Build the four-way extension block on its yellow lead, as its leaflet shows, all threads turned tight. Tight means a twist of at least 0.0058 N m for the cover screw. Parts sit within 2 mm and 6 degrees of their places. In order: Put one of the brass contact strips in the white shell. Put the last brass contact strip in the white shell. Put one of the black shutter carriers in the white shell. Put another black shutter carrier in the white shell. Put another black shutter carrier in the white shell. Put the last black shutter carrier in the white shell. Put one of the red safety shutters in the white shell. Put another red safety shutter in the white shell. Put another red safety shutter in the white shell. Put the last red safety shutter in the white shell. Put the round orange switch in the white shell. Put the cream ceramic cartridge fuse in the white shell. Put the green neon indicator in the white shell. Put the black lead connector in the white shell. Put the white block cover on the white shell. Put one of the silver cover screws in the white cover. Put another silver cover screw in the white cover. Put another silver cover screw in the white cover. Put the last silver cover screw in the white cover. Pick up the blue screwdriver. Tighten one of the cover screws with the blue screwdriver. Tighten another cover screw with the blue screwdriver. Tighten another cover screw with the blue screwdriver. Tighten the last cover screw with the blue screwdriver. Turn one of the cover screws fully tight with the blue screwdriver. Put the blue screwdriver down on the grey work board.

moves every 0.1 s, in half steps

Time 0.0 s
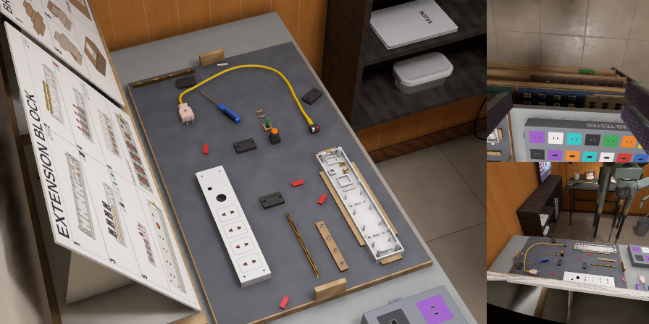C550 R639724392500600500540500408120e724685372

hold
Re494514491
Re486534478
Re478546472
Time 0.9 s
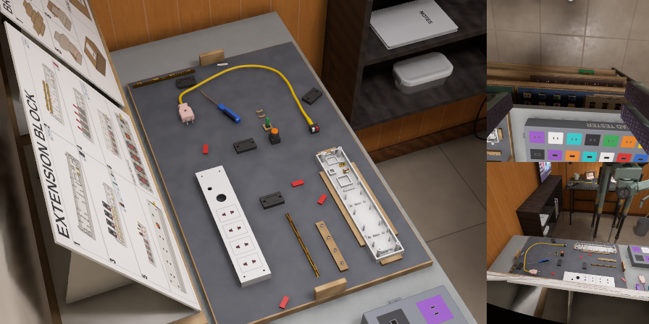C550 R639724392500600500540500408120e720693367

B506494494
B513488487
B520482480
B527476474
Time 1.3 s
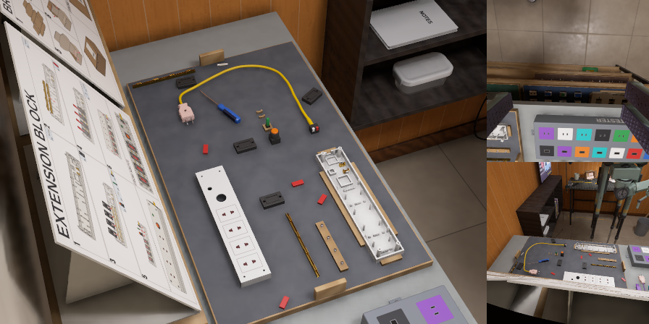C550 R630724398500600500537500407120e711693370

B532470469
B537465464
B540462460
B543459457
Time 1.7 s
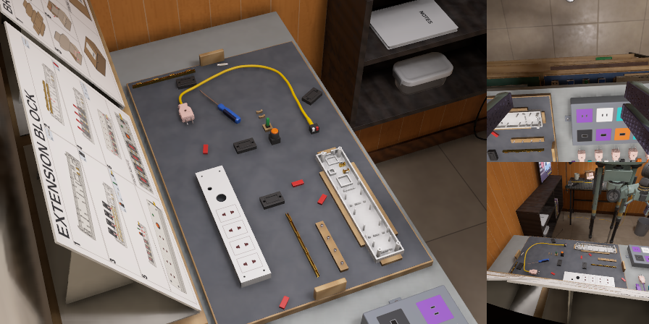C550 R604724417500600500527500404120e682693381

B544456455
B546454453
B547454453
B547455453
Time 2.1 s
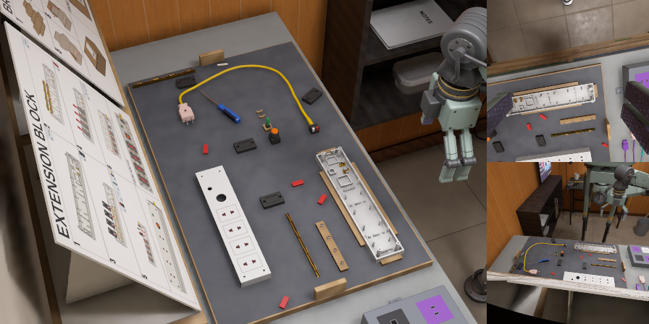C550 R573724447500600500514500401120e645693401

B544457455
B542459457
B539462460
B536466464
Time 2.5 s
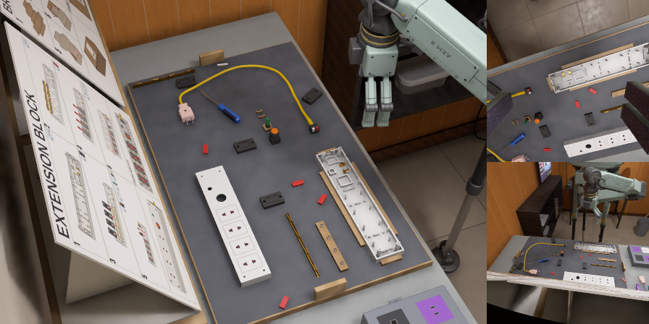C550 R548724478500600500502500400120e614693423

B531471470
B525477475
B519483481
B513488487
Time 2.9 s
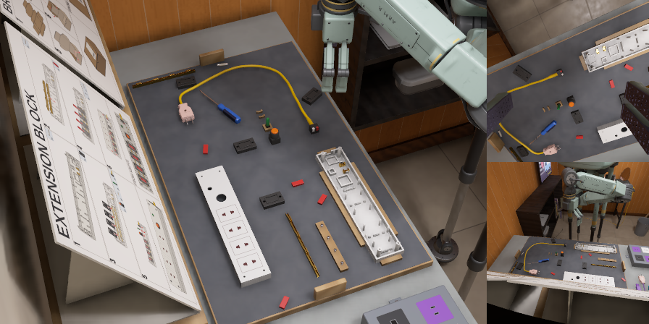C550 R535724498500600500494500400120e596693439

hold
hold
hold
hold
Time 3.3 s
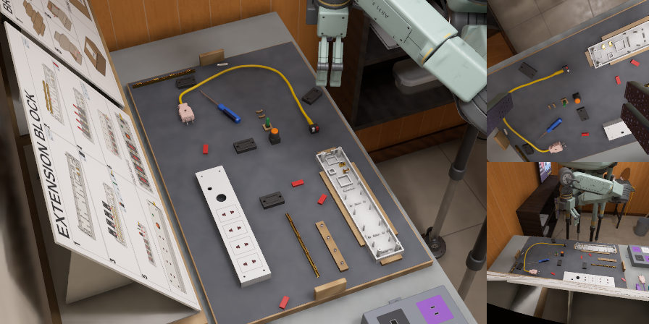C550 R534724500500600500493500400120e595693441

hold
hold
hold
R485506507500498500496
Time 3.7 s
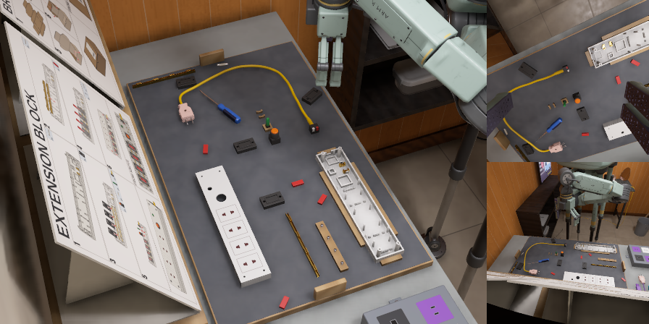C550 R534724501500600500493500400120e595693441

R467512516500496500486
R443520528500492500500
R425526535500490500480
R411532543500488500500e420484531
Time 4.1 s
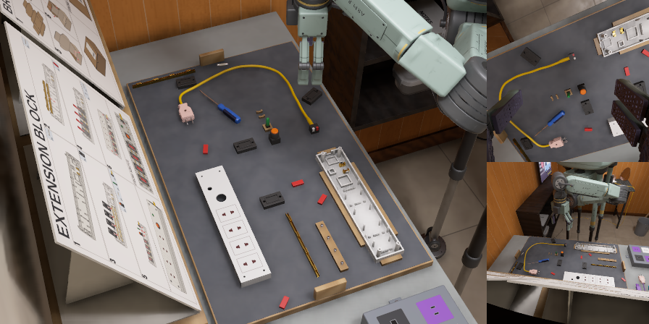C550 R523728506500600500498500400099e584691444

R408534546500488500485
R406534545500486503500
R404534547500486503481
R404534547500486503500
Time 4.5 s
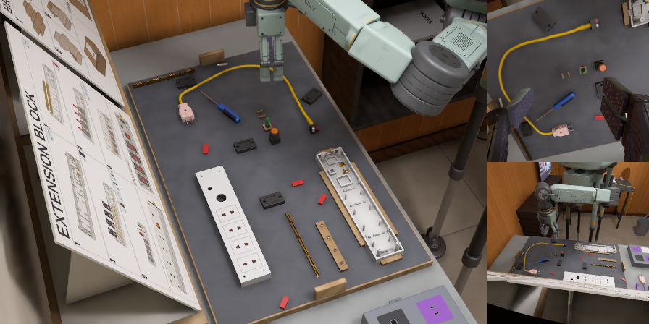C550 R504735515501600500507500400077e566690452

R406534545500488503485
R406534545500488503500
R403536545501486502480
R403534545501486502500
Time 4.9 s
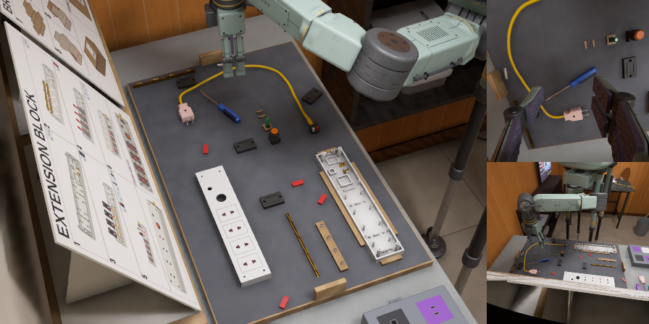C550 R484742525501600500517500401055e549693464

R406534545500488503485
R404534547500488503500
R404536547500486503481
R404534547500486503500
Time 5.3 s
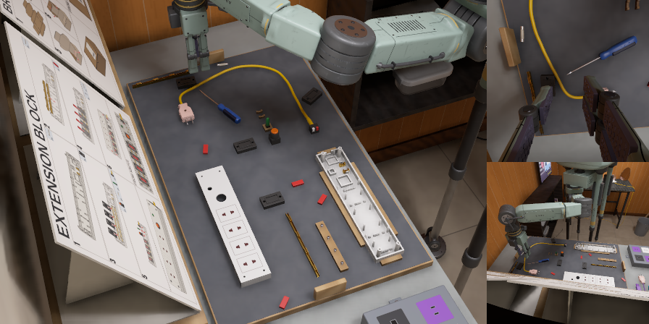C550 R465749534501600500526500403033e535697479

R404536547500486503485
R413540542500488503500
R425544535500490503500
R452544523
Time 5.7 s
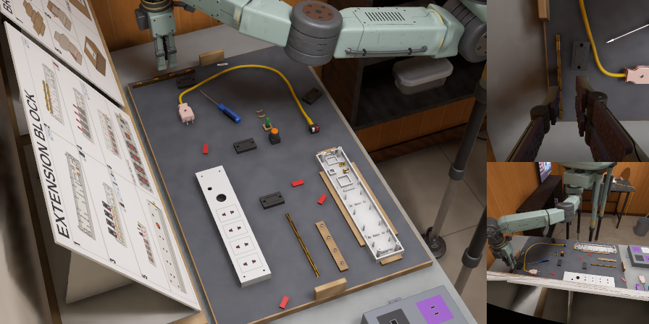C550 R447757543501600500534500406018e524704499

R479542509
R494526499
hold
R500500500
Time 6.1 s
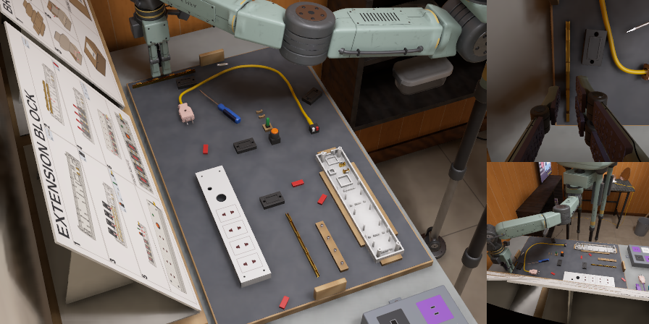C550 R444762544500600500534500406018e523707501

hold
R500502500
R499516498
R499530498
